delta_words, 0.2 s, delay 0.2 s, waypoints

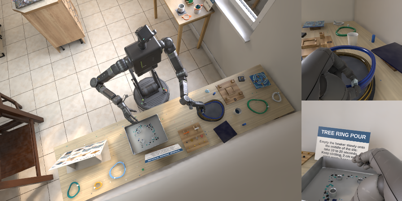R -232 1411 356, 67 72 -19, 18 -40 -90, 96, tips 15 -12 123, 21 106 124, 4 106 125, -13 107 122, -28 104 102. L 371 1485 403, 39 75 -54, -91 23 -34, 1, tips 15 -35 124, 16 -57 126, 7 -45 62, -11 -42 56, -22 -42 51. Base. Camera 1588, -7 94 33, 100 7 0

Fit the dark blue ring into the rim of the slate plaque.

R away 1 tipnear 1t500500500i500500500r500500500 L right 1 down 6 ccw 3 tipleft 2 close 1t500488496i502514495m500500500r500500500l501500500
